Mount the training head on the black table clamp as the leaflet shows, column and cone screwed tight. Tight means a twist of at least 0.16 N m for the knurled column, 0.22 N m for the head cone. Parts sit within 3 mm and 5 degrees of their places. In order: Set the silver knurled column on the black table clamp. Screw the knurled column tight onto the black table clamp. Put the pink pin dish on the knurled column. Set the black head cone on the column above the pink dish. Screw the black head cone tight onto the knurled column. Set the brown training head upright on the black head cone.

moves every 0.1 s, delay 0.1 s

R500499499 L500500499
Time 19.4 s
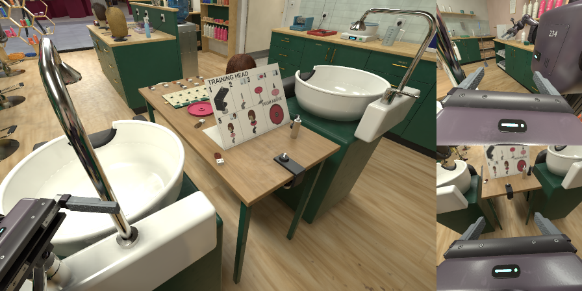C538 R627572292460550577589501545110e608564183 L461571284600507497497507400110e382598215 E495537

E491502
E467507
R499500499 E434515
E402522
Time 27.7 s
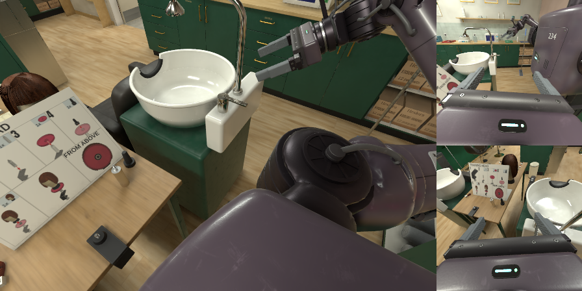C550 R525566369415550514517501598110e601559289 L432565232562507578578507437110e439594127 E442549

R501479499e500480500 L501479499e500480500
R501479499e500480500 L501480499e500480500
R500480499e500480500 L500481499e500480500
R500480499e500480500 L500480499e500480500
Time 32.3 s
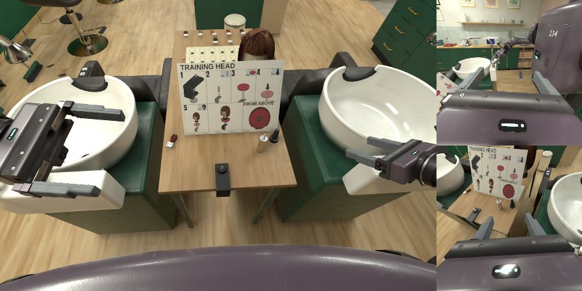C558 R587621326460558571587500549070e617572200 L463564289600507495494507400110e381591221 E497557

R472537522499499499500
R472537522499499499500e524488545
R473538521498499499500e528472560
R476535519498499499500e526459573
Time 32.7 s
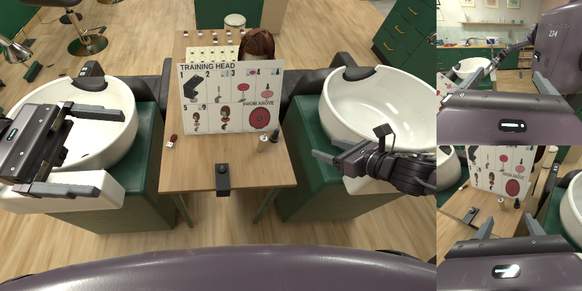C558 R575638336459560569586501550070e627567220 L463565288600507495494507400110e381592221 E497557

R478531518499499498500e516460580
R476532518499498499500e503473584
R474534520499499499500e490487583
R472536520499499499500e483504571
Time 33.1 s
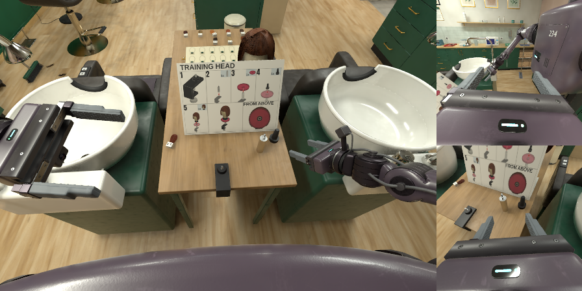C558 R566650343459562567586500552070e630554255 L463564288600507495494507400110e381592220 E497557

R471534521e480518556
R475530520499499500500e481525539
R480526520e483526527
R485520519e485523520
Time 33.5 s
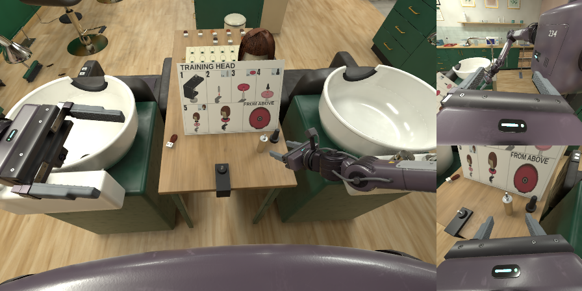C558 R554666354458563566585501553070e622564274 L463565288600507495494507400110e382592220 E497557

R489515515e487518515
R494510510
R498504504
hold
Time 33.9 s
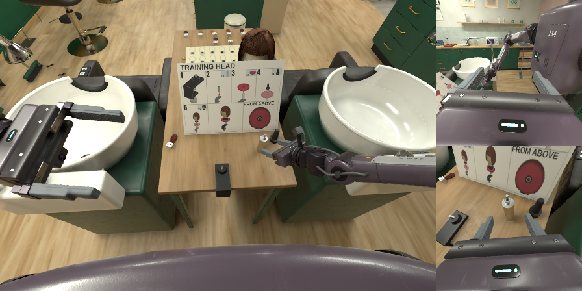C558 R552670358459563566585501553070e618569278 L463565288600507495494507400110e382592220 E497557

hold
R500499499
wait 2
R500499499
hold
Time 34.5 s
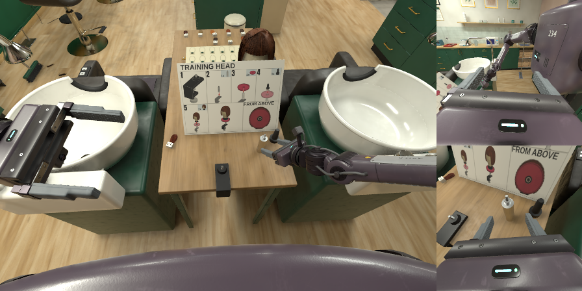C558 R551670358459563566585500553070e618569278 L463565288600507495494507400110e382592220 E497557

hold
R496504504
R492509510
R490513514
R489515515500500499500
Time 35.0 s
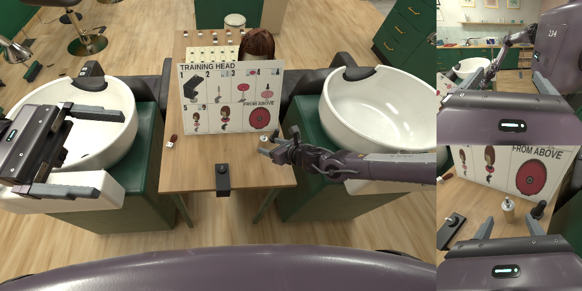C558 R548674363458563566585500553070e614572282 L463565288600507495494507400110e382592220 E497557

R489515515
R490514515501500500460
R492512512501500500460
R494509509500500500460
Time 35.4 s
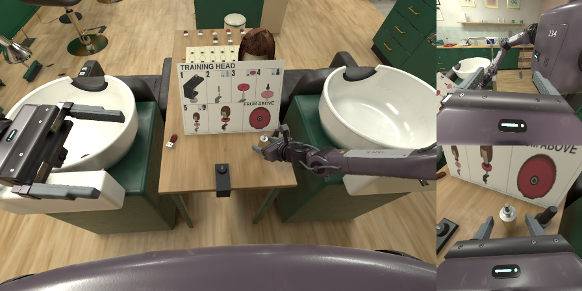C558 R544680369459563566585499553069e607578288 L463565288600507495494507400110e382592220 E497557

R497505504
R500500501500500500460
R501499499500500500474
hold
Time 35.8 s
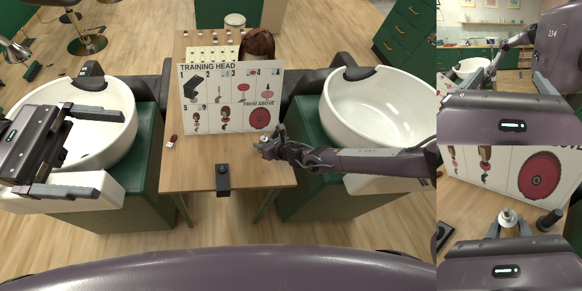C558 R543681370459563566585500553029e606579289 L463565288600507495494507400110e382592220 E497557

R500499499
hold
R500499499500500500493
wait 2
R500491499
R500482499
R500470500
R499463498500499500500
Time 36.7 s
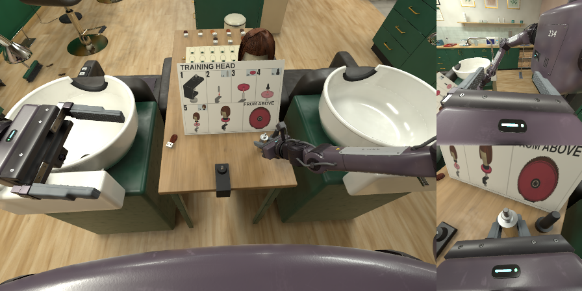C558 R543676370459563566585500553029e609575287 L463565288600507495494507400110e382592219 E497557

R496460494501496500500
R491463489500492500500
R487472485500488500500
R484481483500485500500e504487499
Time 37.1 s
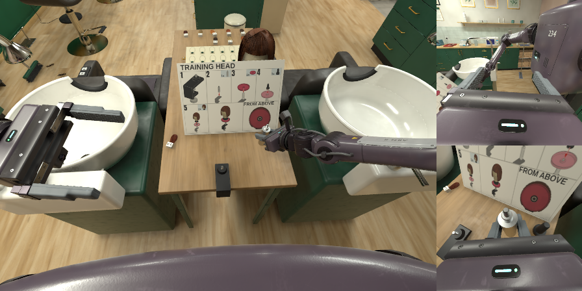C558 R540659366452563561578499562029e615566283 L463565288600507495494507400110e382592220 E497557

R484487482500485500500
R486488484500486500500
R489492486500489501500
R493494491500493501500
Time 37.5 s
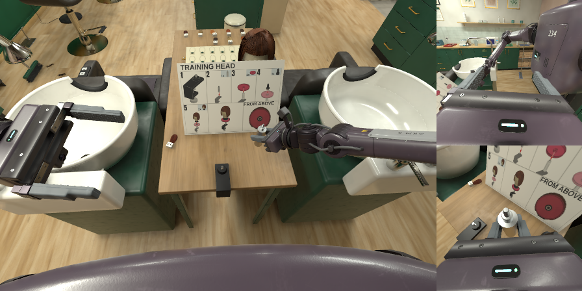C558 R534655360441563551565499576029e617563283 L463565288600507495494507400110e382592220 E497557

R496496495
hold
hold
hold
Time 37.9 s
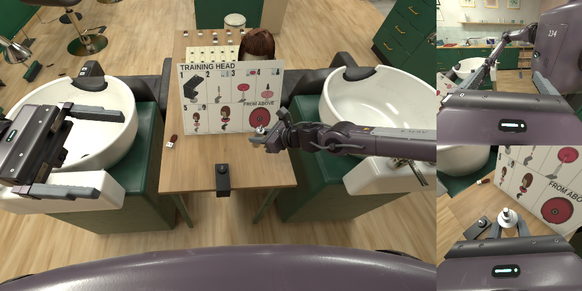C558 R532654358439563548562500579029e617562283 L463565288600507495494507400110e382592220 E497557

R492501495
R482503491
R471506486
R464508482
R458509480e481512518
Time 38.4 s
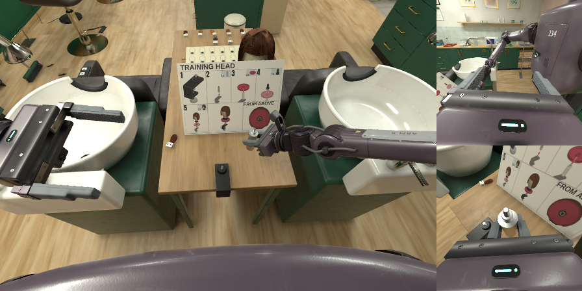C558 R523656354439563548562500579029e613566287 L463565288600507495494507400110e382592220 E497557

R458509480
R462509481
R469510484500499500500
R480514490
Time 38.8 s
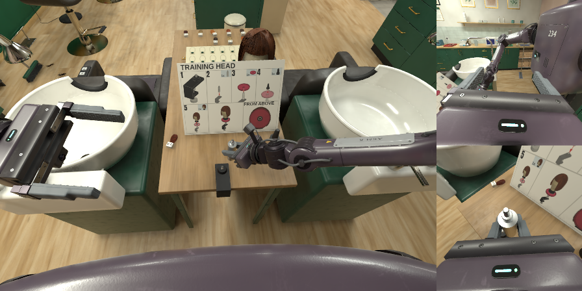C558 R504661346439563548561500579029e605572293 L463565288600507495494507400110e382592220 E497557

R491518494500500500500
R498518497
R501514499
R501508499
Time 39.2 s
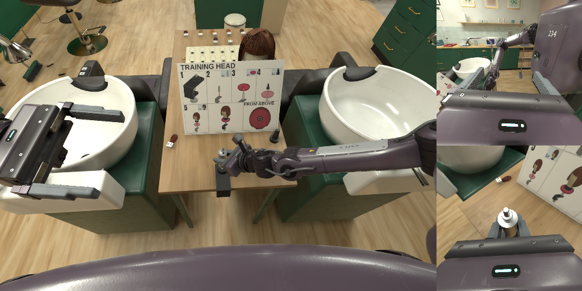C558 R501669345439563548561500579029e600577294 L463565288600507495494507400110e382592220 E497557

hold
hold
hold
hold
hold
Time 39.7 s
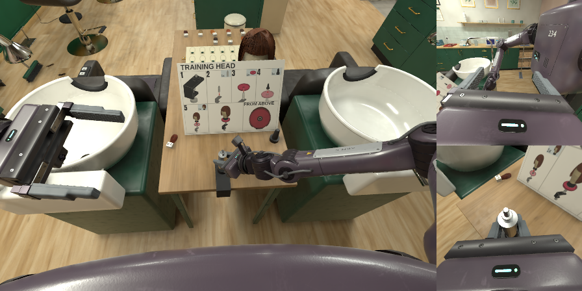C558 R501670345439563548561500579029e600577295 L463565288600507495494507400110e382592220 E497557

R502499499
hold
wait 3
R501501498
R501503498
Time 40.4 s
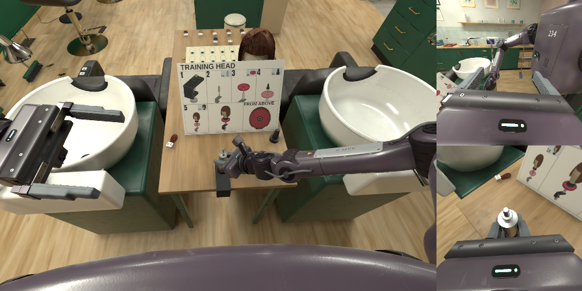C558 R501670345439563548561500579029e600577294 L463565288600507495494507400110e382592220 E497557

R500504499
R500504500
R501504499
R501504499
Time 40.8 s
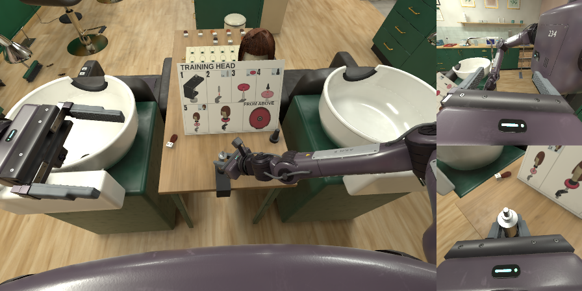C558 R501672344439563548561500579029e599579294 L463565288600507495494507400110e382592220 E497557

R501504499
R501502499
hold
hold
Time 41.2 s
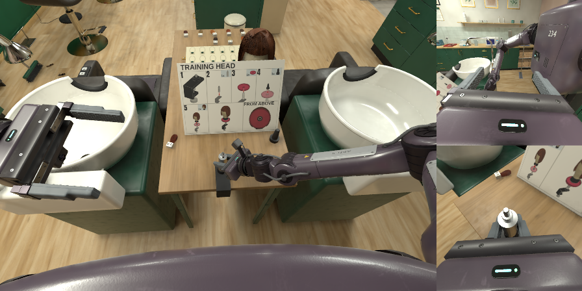C558 R501674345439563548561500579029e599580295 L463565288600507495494507400110e382592220 E497557

R501501499500500500518
hold
hold
hold
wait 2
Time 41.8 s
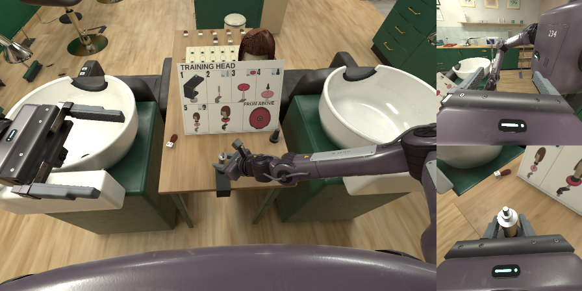C558 R501674344439563548561500579047e598580294 L463565288600507495494507400110e382592220 E497557

R501499499500500499500
R501498498499498495500
R501497498497496491500
R502496498494493484500e488478517
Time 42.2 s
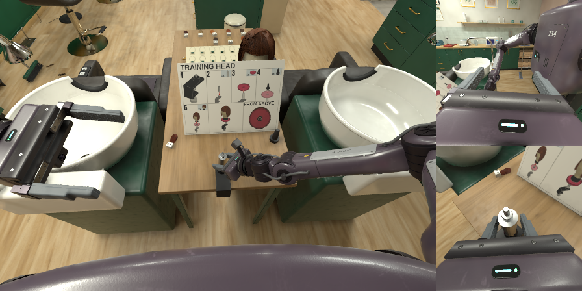C558 R501674344441567545560498580047e598577296 L463565288600507495494507400110e382592220 E497557

R503495496493489478500
R504495496494484476500
R504496496495479476500
R504497496497474479500
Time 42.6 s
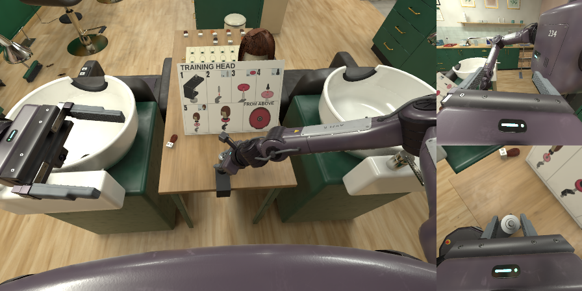C558 R503672343461588526536488593047e588566305 L463565288600507495494507400110e382592220 E497557

R504499496499469482500
R504500496499466484500
R504500497499465485500e467489511
R504500497499466485500e465491509
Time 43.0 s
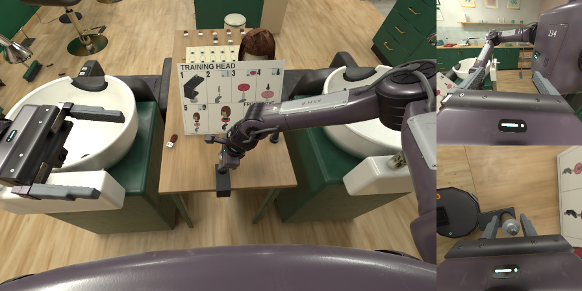C558 R504672342474596511490486599047e575559311 L463565288600507495494507400110e382592220 E497557

R504499497499467485500e462492508
R503498498500469486500e462489505
R504499498499473488500
R504499499499481492500
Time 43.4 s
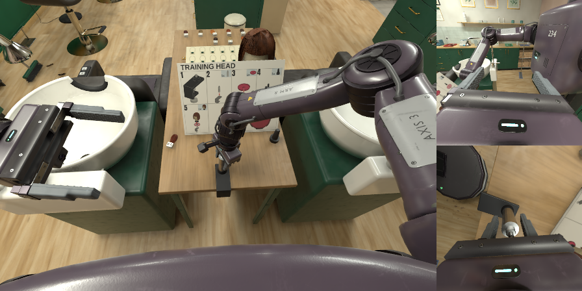C558 R505672341493600501442495581047e560554314 L463565288600507495494507400110e383592219 E497557

R503499499500488495500
R502499499
R501500499500499499500
hold
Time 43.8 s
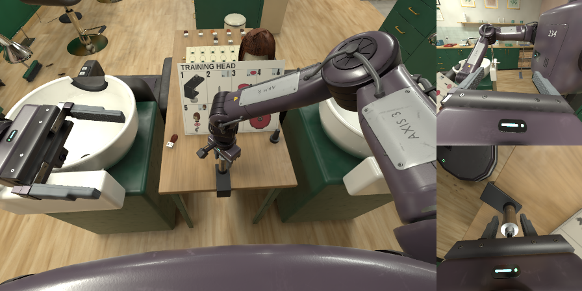C558 R506672341500600500430500572047e556553314 L463565288600507495494507400110e382592220 E497557

hold
R500499499501500500492
R500499499501500500475
hold
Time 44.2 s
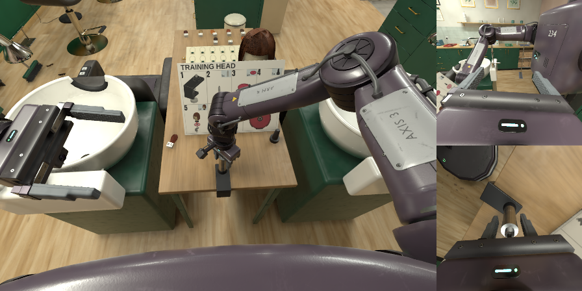C558 R505672341501600500430500571047e555553314 L463565288600507495494507400110e383592220 E497557

hold
hold
R501499499500504500500
R501499499500522501500
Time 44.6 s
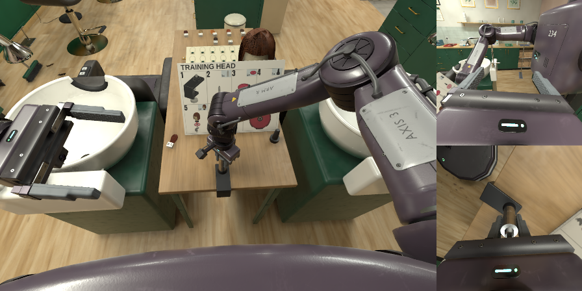C558 R505672341501600500431500572029e555553314 L463565288600507495494507400110e383592220 E497557

R501499499500542501504
R501499499500550501500
R501499499500552501500
R501499499500552501500
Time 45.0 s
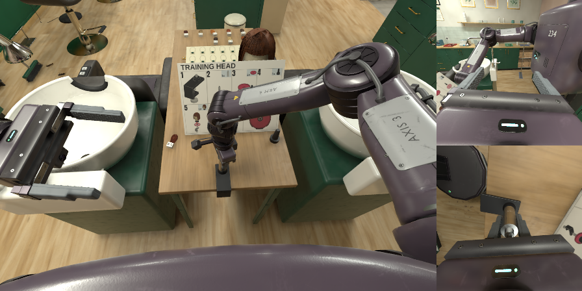C558 R505672341501600500495500600029e560559313 L463565288600507495494507400110e383592219 E497557

R501499498500552501500
R501499498500552500500
R501499498500552500500
R501499498501552500500
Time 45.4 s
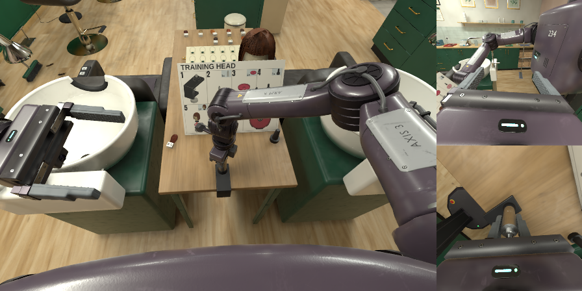C558 R505672341500600500568500573029e563566312 L463565288600507495494507400110e383592219 E497557

R501499498501552500500
R501499498500552500500
R501499498500552500500
R501499498501552500500
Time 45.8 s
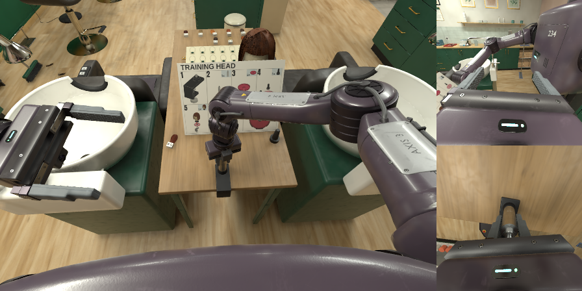C558 R505672341500600500599500512029e565573310 L463565287600507495494507400110e383592219 E497557

R501499498501552500500
R501499498500552500500
R500499498500552500500e499511496
R500499498500552500500
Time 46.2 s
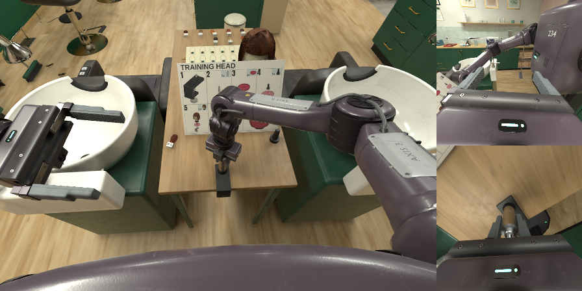C558 R506672341500600500578500437029e567579308 L463565288600507495494507400110e383592219 E497557

R500499498500552500500e498503499
R500499498500552500500
R500499498500552500500e497499501
R500499498500552500500e497498501
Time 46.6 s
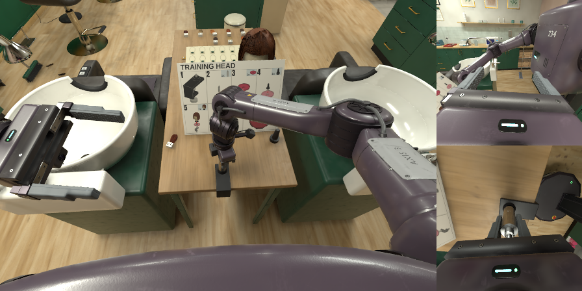C558 R506672341500600500510500400029e567580307 L463564288600507495494507400110e382592219 E497557

R500499498500552500500e497499501
R500499499500552500500e497501500
R500499499500552500500e498500500
R500499499501553500500e499499500
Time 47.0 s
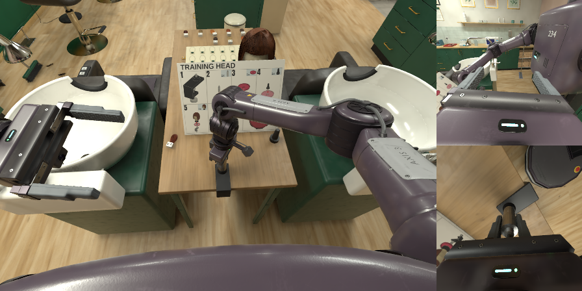C558 R505672341500600500436500423029e567580307 L463564288600507495494507400110e382592219 E497557

R500499499501549500500e497499501
R500499499500530500500
R501499499500510500500
hold
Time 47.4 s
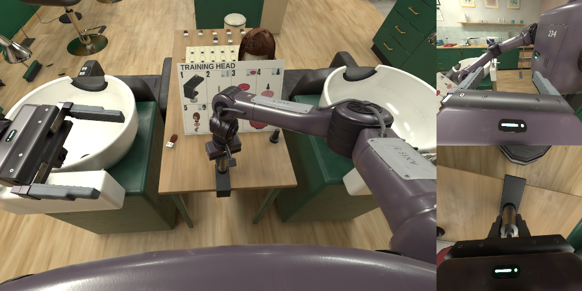C558 R505672341500600500405500470029e567580307 L463565288600507495494507400110e382592219 E497557

hold
R501499499500500500510
hold
hold
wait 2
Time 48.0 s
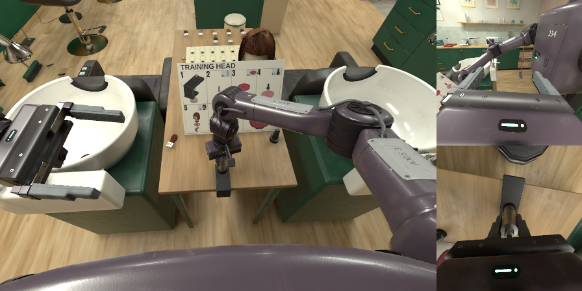C558 R505672341500600500404500470040e567580307 L463565288600507495494507400110e382592220 E497557

hold
R501500499500488500500
R501500499500467500500
R501499499501453500500
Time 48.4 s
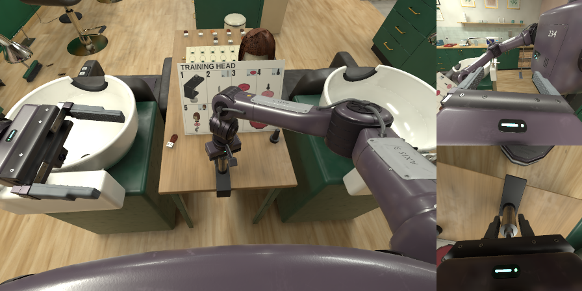C558 R505672341500600500414500449039e566579308 L463565288600507495494507400110e382592220 E497557

R501499499500448500500
R501499499500448500500e495485506
R501499499500448500500
R501499499500448500500
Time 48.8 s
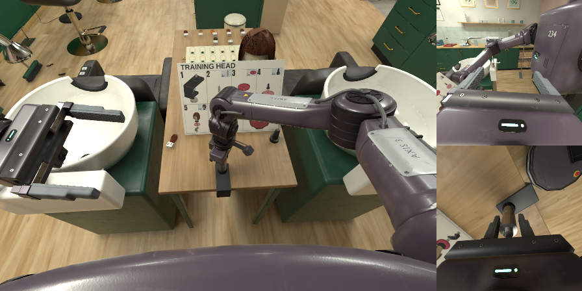C558 R505672341500600500486500401039e565573310 L463564288600507495494507400110e382592220 E497557

R501499499500448500500
R501499499500448500500
R501499499500448500500e492484504
R501499499500448500500
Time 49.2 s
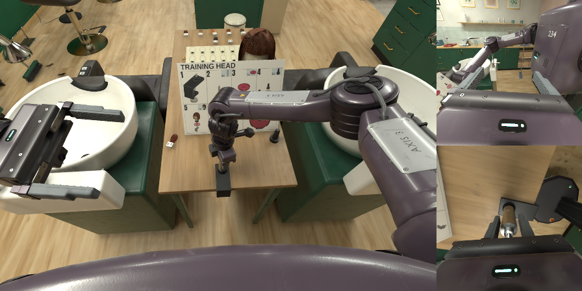C558 R505672341500600500553500415039e563567312 L463564288600507495494507400110e382592220 E497557

R501499499500448500500
R501499499500448501500
R501499499500448501500
R501500499500448500500e488484502
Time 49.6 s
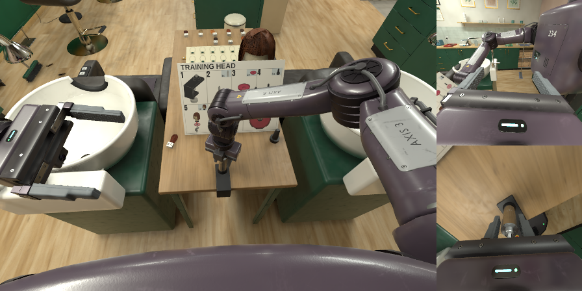C558 R505672341500600500598500479039e561561313 L463565288600507495494507400110e383592220 E497557

R501499499500448500500
R501498499500448500500
R501499499500448500500e494495500
R501500499500449500500e499502499
